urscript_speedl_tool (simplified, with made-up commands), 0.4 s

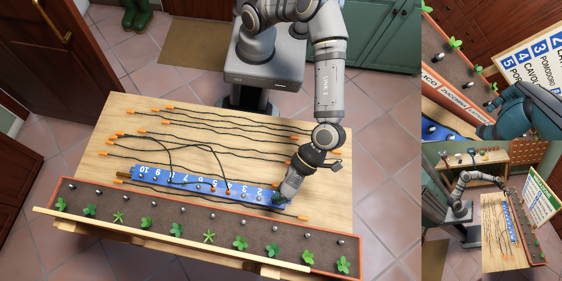R 152 731 168, -27 96 3, -50 -11 -86, 14, tips 12 20 104, 13 58 105, 5 37 62. Base. Camera 892, -4 91 42, 100 4 0

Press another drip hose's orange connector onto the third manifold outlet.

speedl(in_tool([0.063, -0.024, -0.003, 0.07, 0.67, 0.21]), a=5)
rq_move(208)
set_thumb([0.000, 0.000, 0.000])
set_index([0.000, 0.000, 0.000])
set_middle([0.000, 0.000, 0.000])
set_base([0.000, 0.000, 0.000])
